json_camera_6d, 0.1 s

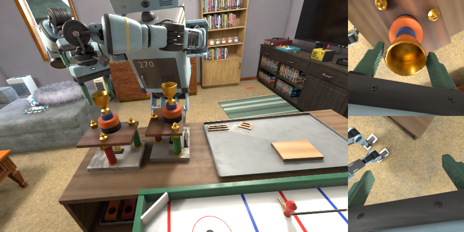R -438 -244 793, 28 90 34, -66 44 -61, 110. L -264 -67 597, 10 85 52, -69 43 -58, 68. Base. Camera 1301, -10 -85 -52
{"right": {"position": [-0.438, -0.244, 0.793], "rotation": [0.697, 0.053, -0.715, -0.658, 0.442, -0.609], "gripper": 0.110}, "left": {"position": [-0.264, -0.067, 0.597], "rotation": [0.713, 0.302, -0.632, -0.694, 0.429, -0.578], "gripper": 0.068}, "base": [0.000, 0.000, 0.000]}

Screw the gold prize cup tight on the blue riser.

{"right": {"position": [-0.438, -0.244, 0.793], "rotation": [0.698, 0.053, -0.715, -0.658, 0.443, -0.609], "gripper": 0.110}, "left": {"position": [-0.264, -0.067, 0.597], "rotation": [0.949, 0.076, -0.305, -0.299, 0.520, -0.800], "gripper": 0.068}, "base": [0.000, 0.000, 0.000]}
